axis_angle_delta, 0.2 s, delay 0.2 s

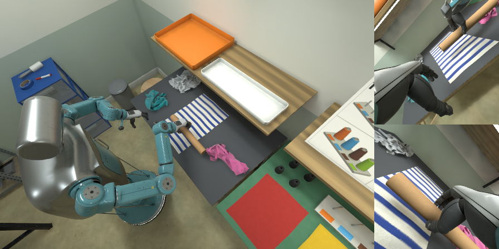R 579 -73 107, 12 -1 -99, 99 -1 12, 37, tips 15 20 124, 21 71 125, 4 72 125. L 390 140 136, 0 0 -100, -100 0 0, 80, tips 15 1 124, 21 -94 126, 4 -95 125. Base. Camera 382 -583 1073, 21 47 -86, 79 -60 -13

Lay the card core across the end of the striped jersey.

right position: 0.4 6.6 -1.7; rotation: -0.46 0.88 0.11 2.8; gripper: 2.2; thumb: 0.1 1.7 -0.4; index: -0.1 -1.0 -0.2; middle: 0.0 -0.7 -0.2
left position: 0.2 2.9 -0.4; gripper: 6.4; thumb: 0.0 -0.9 0.0; index: 0.0 0.9 0.0; middle: 0.0 0.9 0.0
